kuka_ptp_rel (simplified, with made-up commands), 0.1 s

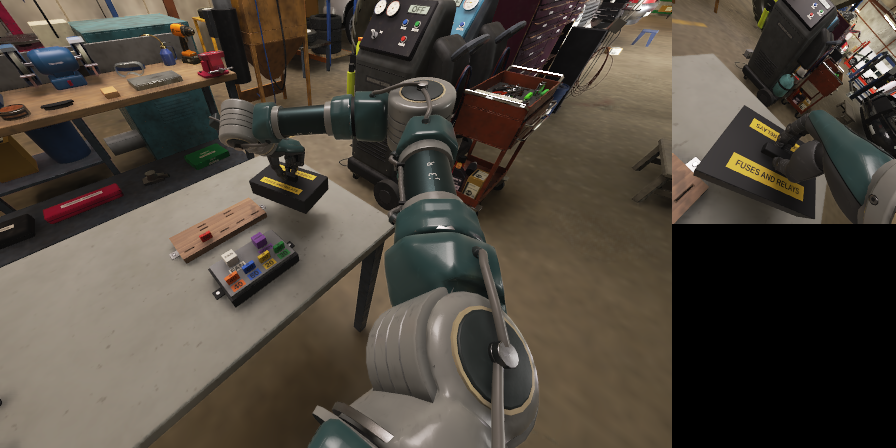R joints 112 65 -117 95 -120 100 -67, 531 -461 147, 1 -9 -100, 6 -99 9, 8, tips 15 33 124, 24 56 126, 8 56 125, -10 43 56, -22 42 51. Torso joints 660. Base. Camera 99 -71 542, 39 -56 -73, -82 -57 0

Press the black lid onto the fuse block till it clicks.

PTP_REL {A1 0.42, A2 1.24, A3 0.13, A4 2.58, A5 -0.88, A6 -1.32, A7 -2.33}
GRIP(0.0)
